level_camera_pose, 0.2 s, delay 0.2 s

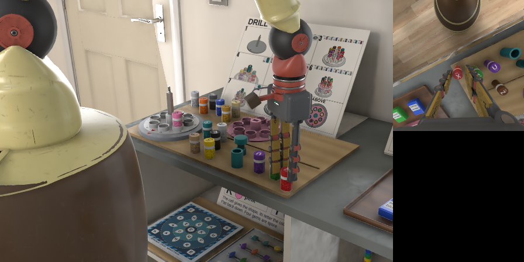R 168 489 913, 0 100 0, -36 0 93, 36. Base. Camera 550, -2 40 92, 100 5 0
R542622478500600500464500593036 B500500500

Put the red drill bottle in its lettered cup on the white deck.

R542622478500600500464500593018
